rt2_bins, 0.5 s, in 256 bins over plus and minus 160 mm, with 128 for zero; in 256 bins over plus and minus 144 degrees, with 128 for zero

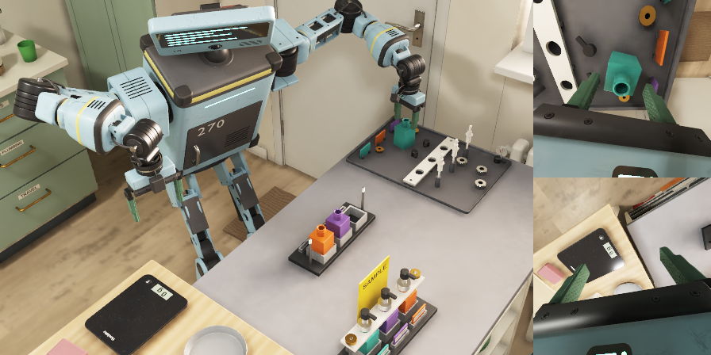R 402 -362 323, 0 0 -100, 0 100 0, 110. L 277 604 105, 0 0 -100, -100 -3 0, 68. Base. Camera 1574 -738 1362, -67 40 -63, 55 83 -6

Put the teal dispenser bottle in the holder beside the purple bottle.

0 128 128 128 128 128 128 0 128 128 104 128 128 128 97 128 128 128
